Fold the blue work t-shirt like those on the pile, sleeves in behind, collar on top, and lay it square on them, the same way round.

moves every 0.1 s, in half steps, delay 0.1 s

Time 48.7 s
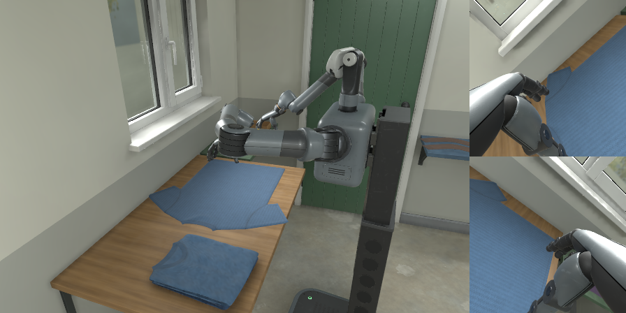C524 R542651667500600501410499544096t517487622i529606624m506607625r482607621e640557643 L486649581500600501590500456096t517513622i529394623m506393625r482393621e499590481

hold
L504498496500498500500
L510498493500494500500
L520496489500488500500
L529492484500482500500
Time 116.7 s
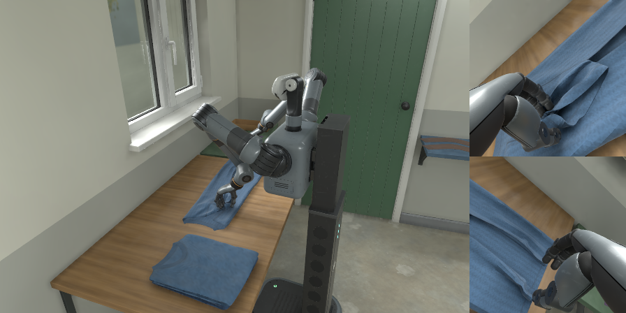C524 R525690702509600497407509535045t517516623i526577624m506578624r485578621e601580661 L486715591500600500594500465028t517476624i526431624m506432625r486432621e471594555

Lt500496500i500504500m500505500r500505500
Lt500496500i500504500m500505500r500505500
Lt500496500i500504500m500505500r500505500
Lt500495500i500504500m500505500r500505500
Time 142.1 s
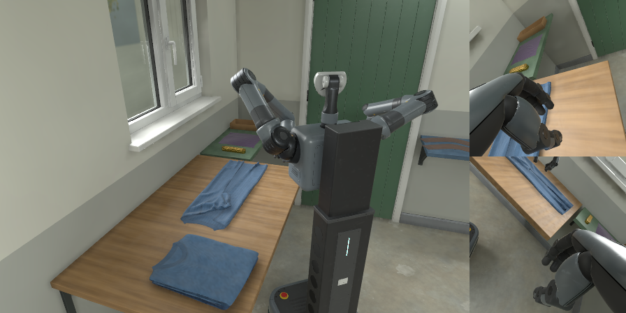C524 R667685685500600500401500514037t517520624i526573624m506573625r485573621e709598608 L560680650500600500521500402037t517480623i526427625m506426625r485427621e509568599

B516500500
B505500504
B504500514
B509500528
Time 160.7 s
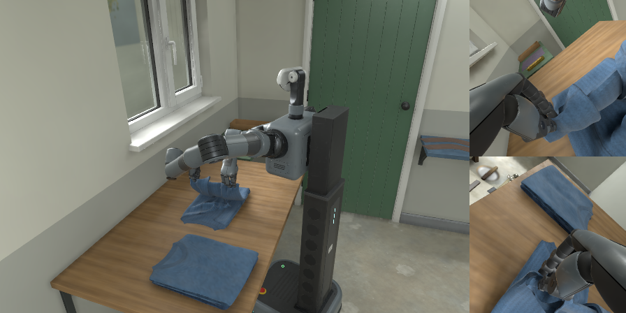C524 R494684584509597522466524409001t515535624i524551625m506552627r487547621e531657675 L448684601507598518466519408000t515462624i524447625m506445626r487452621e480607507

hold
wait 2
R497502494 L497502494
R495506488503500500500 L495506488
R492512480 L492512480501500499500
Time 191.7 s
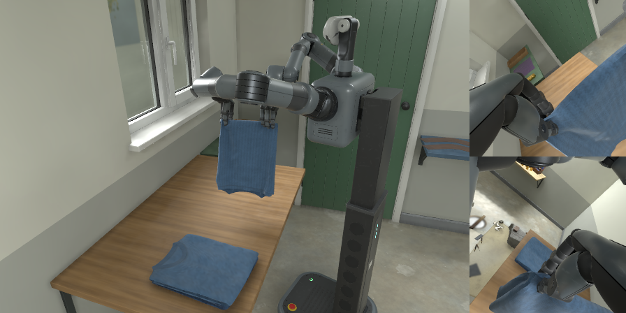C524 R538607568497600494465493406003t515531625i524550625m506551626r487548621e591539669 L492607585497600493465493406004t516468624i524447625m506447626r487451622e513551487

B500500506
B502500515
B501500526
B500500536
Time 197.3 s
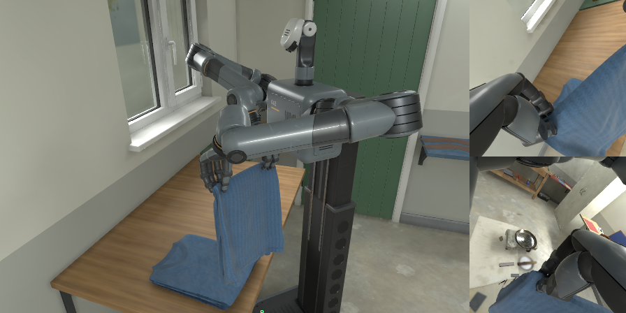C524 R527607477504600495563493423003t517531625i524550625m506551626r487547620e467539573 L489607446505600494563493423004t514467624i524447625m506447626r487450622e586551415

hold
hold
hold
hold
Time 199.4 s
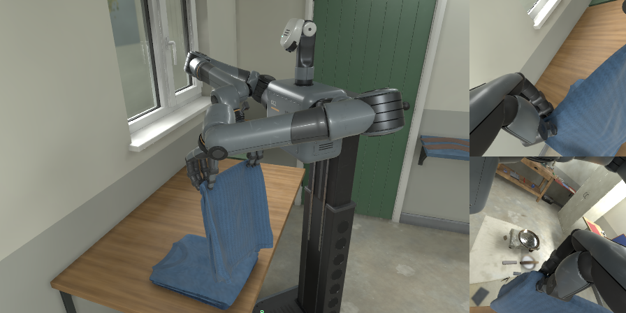C524 R513608484505600495568493427003t518531625i524550625m506550626r487547620e463547584 L478607451505600495568493427004t514467624i524447625m506447626r487450622e576549415

R444500530501492501500e497520538 L452500522501492501500
R444500530501492501500e497522538 L455502522500492503500
R444500530500492500500e500520535 L454502524499492501500
R444500530500492500500 L452500522499492501500
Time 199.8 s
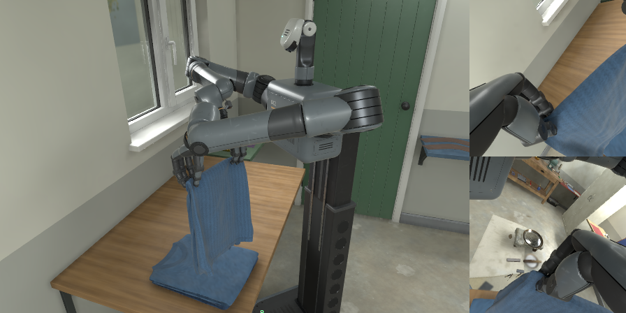C524 R500608491505600495572493431003t518531625i524550625m506550626r487547620e462552593 L468608456505600495572493431004t514467624i524447625m506447626r487450622e565548415

R441502530501492501500 L451500524501492501500
R442502532501492501500 L452500525501492501500
R444500530500492500500 L454502524499492501500
R442500532500492500500 L454502521499492501500
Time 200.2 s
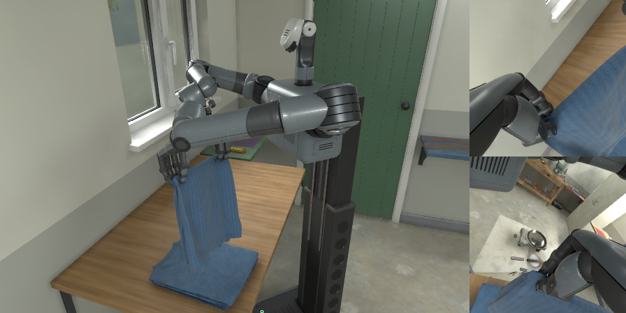C524 R488608497505600495576493436003t518531625i524551625m506550626r487547620e462557600 L457608461505600496576494436004t514467624i524447625m506447626r487450622e555547418

R442500532501492501500e504508519 L452500522500492500500
R442502532501492501500e504502513 L454500524500492500500
R444502530503492500500 L454500524500492503500
R442500529501494501500 L452500522500492503500
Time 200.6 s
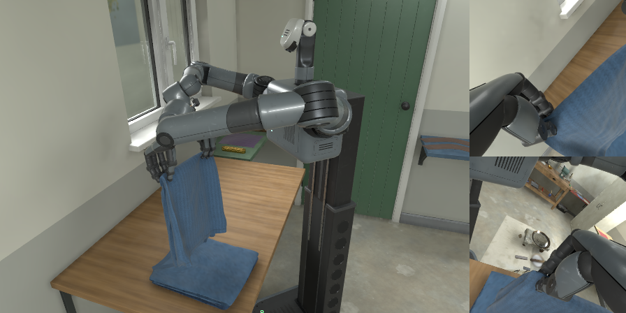C524 R475609504505600496580494441002t518531625i524551625m506550626r487547620e463559605 L447608466505600496580493440004t514467624i524447625m506447626r487450622e544547422

R442500529500492500500 L452500522500492500500
R442500532500492500500 L454500524500492500500
R442502532501492501500 L454502524500492503500
R444500530501492501500e500502500 L452502522500492503500
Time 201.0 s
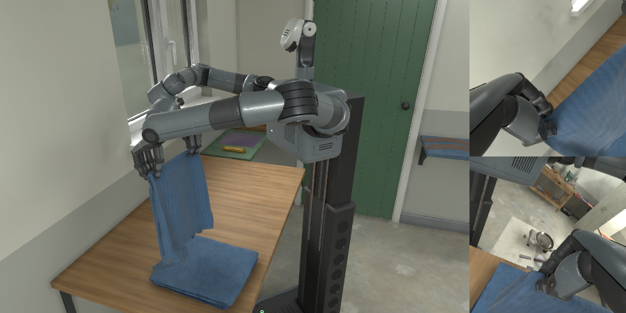C524 R462609511505600496583494445002t518531625i524551625m506550626r487547620e463561607 L436608471505600497583494445004t514467624i524447625m506447627r487450622e535547427

R444500530501492501500e499500499 L452500522499492501500e459498535
R444500530501492501500e497504497 L452500522500492500500e460498537
R444502530500492500500e496506493 L452500522500492500500
R442502532500492500500 L452502522499492501500
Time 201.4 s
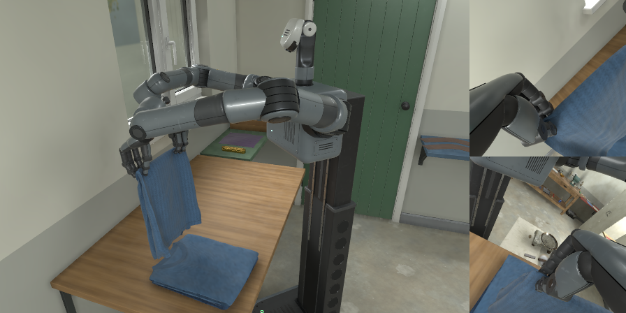C524 R449609518505600497587494450002t518531625i524551625m506550626r487547620e463562607 L425609476505600497587494450004t513467624i524447625m506447627r487450622e526547434

R442500532501492501500 L452502522500492503500
R444500530501492501500 L454500524500492503500
R444500530501492501500 L455500522500492500500
R444500530501492501500 L454500521500492500500
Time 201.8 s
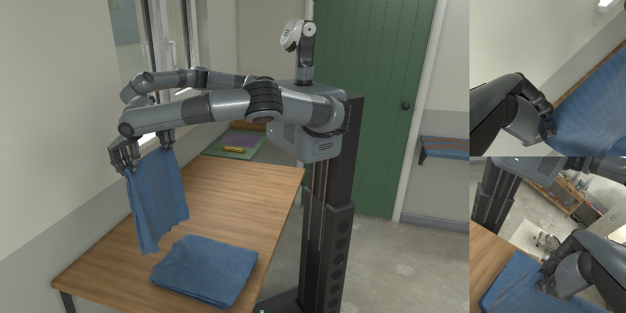C524 R436609525505600497590494456002t518531625i524551625m506550626r487547620e462564604 L415609482505600497589495456004t513467624i524447625m506447627r487450622e517550443

R451502526501494501500 L458502520500492503500
R460502521500496500500 L465500516500494503500
R473500515500496500500e498496486 L477498510
R483498511 L487498507500498500500
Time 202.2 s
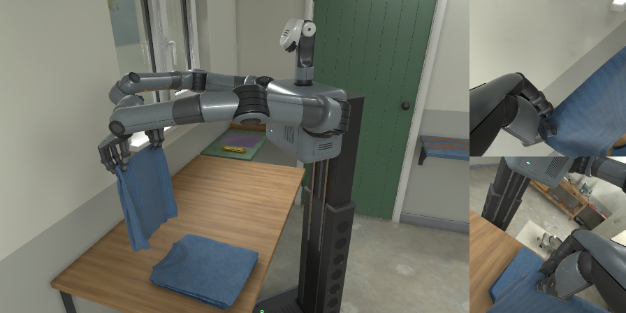C524 R426610530505600497591494460002t518531625i524551625m506550625r487547620e460566600 L406609486505600498591495460004t513467624i524447625m506447627r487450622e510554452

R494496505501498501500
hold
hold
R500500500
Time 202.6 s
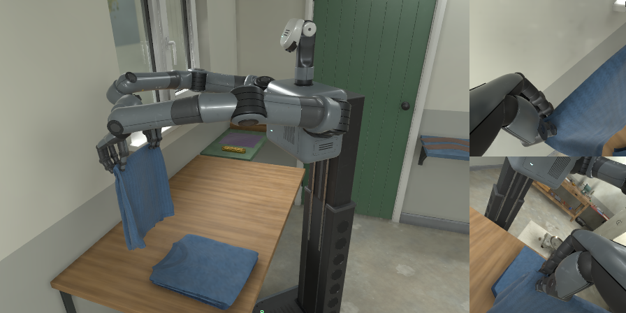C524 R424609531505600498592495461002t518531625i524551625m506550625r487547620e460565599 L405609486505600498592495460004t513467624i524447625m506447627r487450622e509555454

hold
hold
L500500500
hold
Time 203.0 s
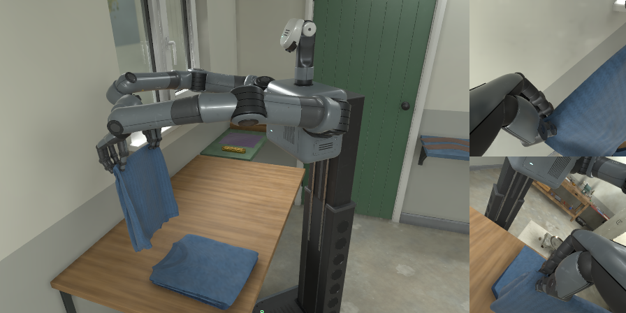C524 R424610531505600498592495461002t518532625i524551625m506550625r487547620e460565598 L405609486505600498592495461004t513467624i524447625m506447627r487450622e509555454

hold
hold
hold
hold
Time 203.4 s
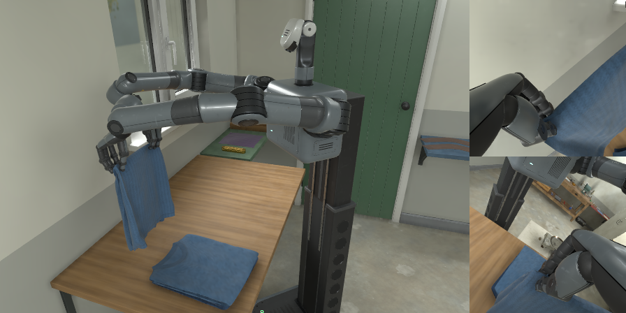C524 R424610531505600498592495461002t518532625i524551625m506550625r487547620e460565598 L405610486505600498592495461004t513467624i524447625m506447627r487450622e509555454

hold
hold
hold
hold
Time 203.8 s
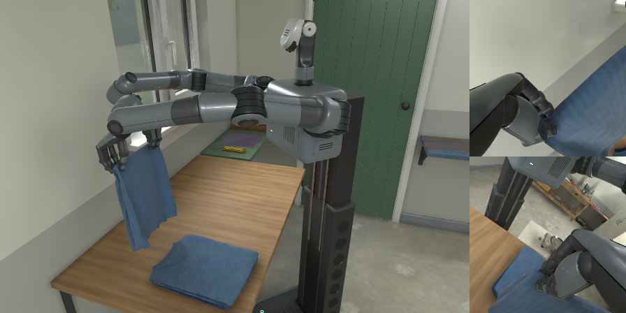C524 R424610531505600498592495461002t518532625i524551625m506550625r487547620e460565598 L405610486505600498592495461004t513467624i524447625m506447627r487450622e509555454

hold
hold
hold
hold
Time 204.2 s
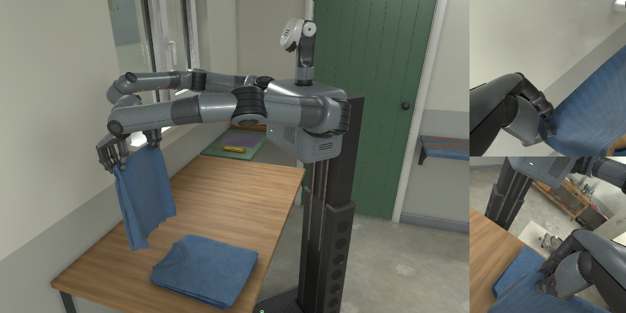C524 R424610531505600498592495461002t518532625i524551625m506550625r487547620e460565598 L405610486505600498592495461004t513467624i524447625m506447627r487450622e509555454

hold
hold
hold
hold
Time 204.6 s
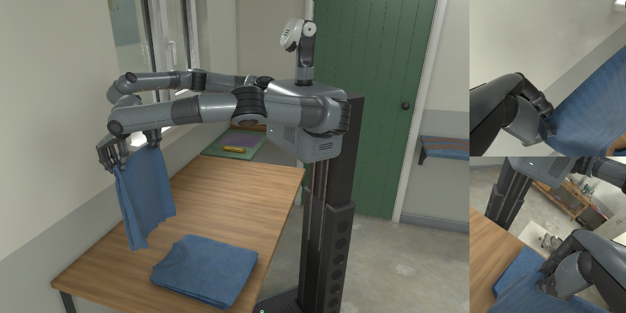C524 R424610531505600498592495461002t518532625i524551625m506550625r487547620e460565598 L405610486505600498592495461004t513467624i524447625m506447627r487450622e509555454

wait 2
L500498500
R496502504 L494502503
R488506505 L488506505500500503500
R478512509 L480512508
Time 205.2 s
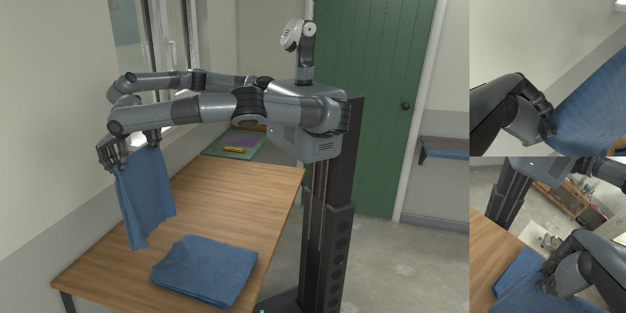C524 R424610531505600498592495461002t518532625i524551625m506550625r487547620e460565598 L404610487505600498592495461004t513467624i524447625m506447627r487450622e508556455

R474518513500500503500 L473518512500500503500
R470526514 L471526513501500504500
R471530513 L473530512501500504500
R481534509501500501500 L480534508501500504500
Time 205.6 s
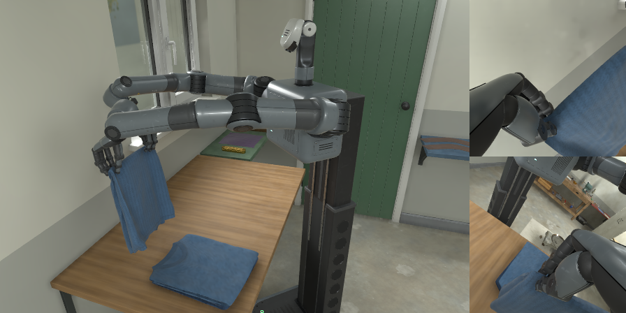C524 R418614534504600498592496461002t518532625i524551625m506550625r487547620e459567596 L399614489502600499592497460004t513467624i524447625m506447627r487450622e505562460

R491536505 L490536504501500504500
R500538500501500504500 L500538500501498504500
R509540498 L509542498501500504500
R516542496501500504500e501508513 L514544492501500504500
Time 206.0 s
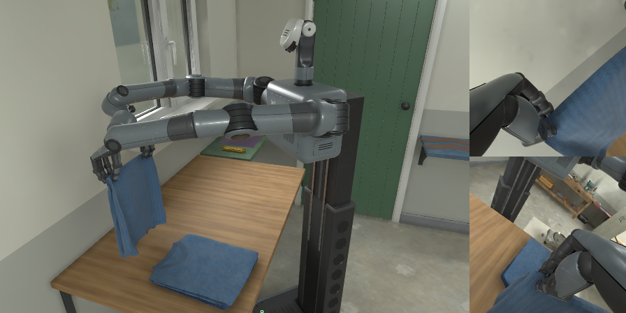C524 R415622535502600499592497461002t518532625i524551625m506550625r487547620e459571594 L396622490500600500592500461004t513467624i524447625m506447627r487450622e503568462

R517544495e504504513 L517544492501500504500
R520540492501500504500e501508513 L520540492501500504500
R522536491501500504500 L522536491503500503500
R526532490501500504500 L526532487503500503500
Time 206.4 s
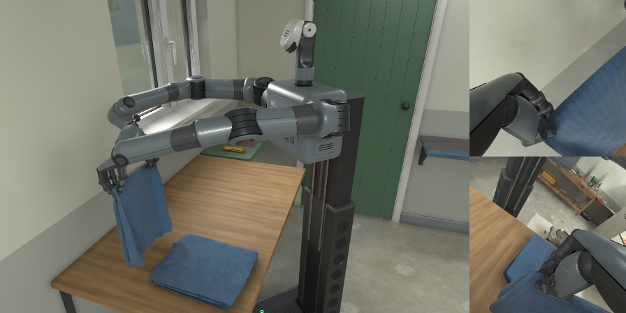C524 R418632534500600500592500461002t518532625i524551625m506550625r487547620e459573597 L399632489496600501592504461004t513467624i524447625m506447627r487450622e506569455

R533528489501500504500 L532530487501500504500
R536526486501500504500 L536526486501500504500
R537526484503500506500 L539526483
R540526485503500506500 L539524483503500503500
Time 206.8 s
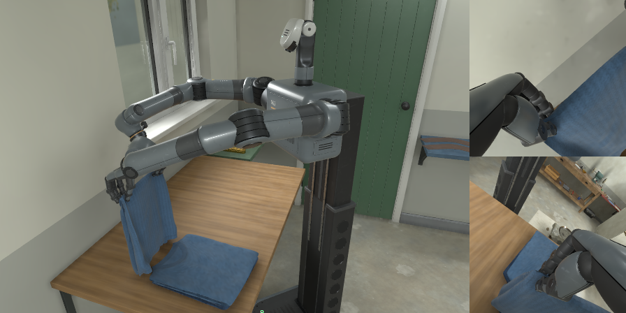C524 R424639531496600501592504461002t518532625i524551625m506550625r487547620e460575600 L405639486493600502592507461004t513467624i524447625m506447627r487450622e510568447

R539524486501500504500 L537526484
R536524486501500504500 L537528484501500501500
R535526484501500504500 L535528484500500503500
R536528486501500504500 L533526486501500504500
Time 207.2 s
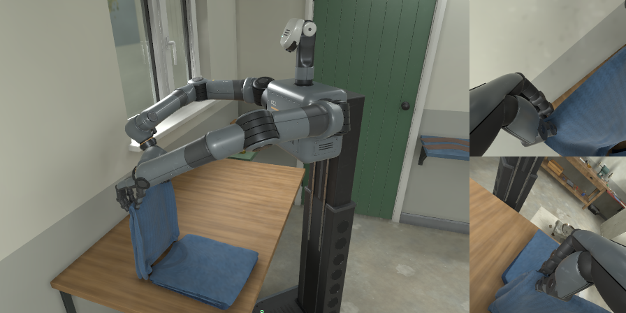C524 R432644527493600503592508461002t518531625i524551625m506550625r487547620e460576602 L413645483491600503592509461004t513467623i524447625m506447627r487450622e515567440

R536526486501500504500e501500507 L535526484
R536526486503500506500e500496503 L536526486501500501500
R536524486503500506500 L536526486503500503500
R536526486501500504500 L536526486
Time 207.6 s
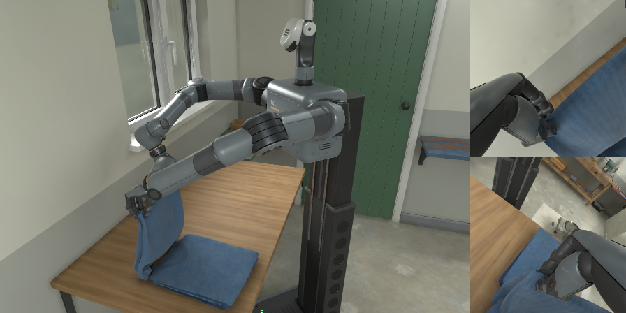C524 R440651524489599505591512461002t518531625i524550625m506550625r487547620e460577603 L421650480489599504591512461004t513467623i524447625m506447627r487450622e519567434

R536526486501500504500 L535526484501500501500
R536526486501500507500 L535526484501500501500
R536524486 L536526486500500503500
R536524486501500504500 L536524486501500504500
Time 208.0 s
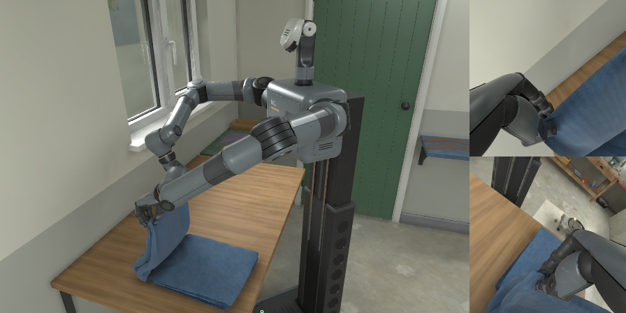C524 R448657521485599507591517461002t518531625i524550625m506550625r487546620e460579602 L428656476487599505591514461004t513467623i524447625m506446627r487450622e524569429

R536524486503500506500 L535524484
R537526484503500506500 L537526484501500501500m500515492
R537526484501500504500 L536526486
R536524486501500504500 L536526486501500501500
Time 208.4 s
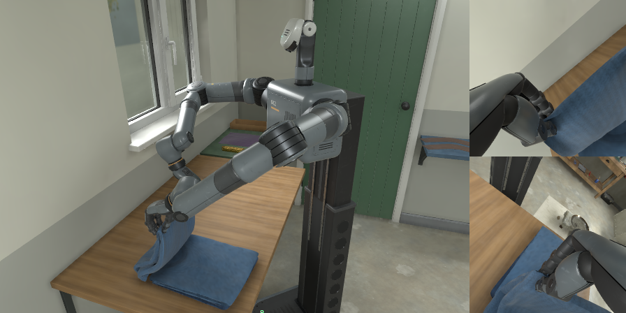C524 R455662518481598508590521462002t518531625i524550625m506550625r487546620e460581600 L436662473485599506591516461004t513467623i524447625m506446627r487450622e529571425

R536524486503500506500 L535524484503500503500
R532520487e496502484 L532520487501500504500
R527516488500500503500 L527516488
R520512492500500503500 L519512491
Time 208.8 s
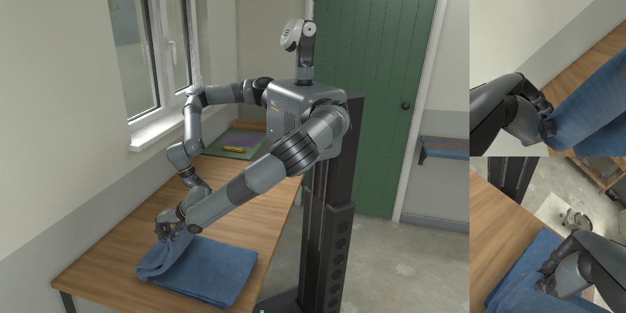C524 R463668514478597510589524462002t518531625i524550625m506550625r487546620e459583597 L443667470483598507590519461004t513467623i524447625m506446627r487450622e535575420

R513508496500500503500 L512508495
L506504500
hold
hold
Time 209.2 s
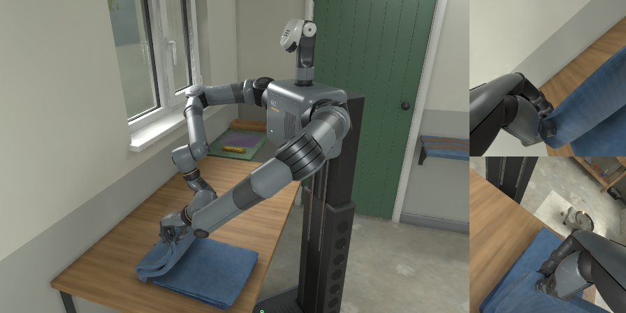C524 R466670513476597510589526462002t518531625i524550625m506550625r487546620e459583596 L446669469482598507590519461004t513467623i524447625m506446627r487450622e538576419

hold
hold
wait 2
R504502499 L503502497501500501500
R510508496501500501500 L509506495
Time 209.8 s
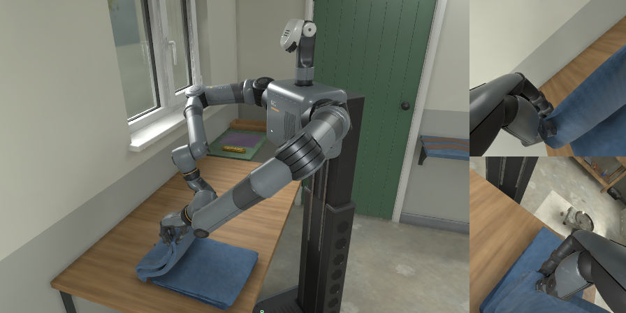C524 R465670513476597510589526462002t518531625i524550625m506550625r487546620e459583596 L446669469482598507590519461004t513467623i524447625m506446627r487450622e538576419

R519514494503500503500 L517512492501500501500
R524516491503500506500 L523516490501500504500
R530522488503500506500 L530522488501500504500
R535524484501500507500 L534526487501500504500
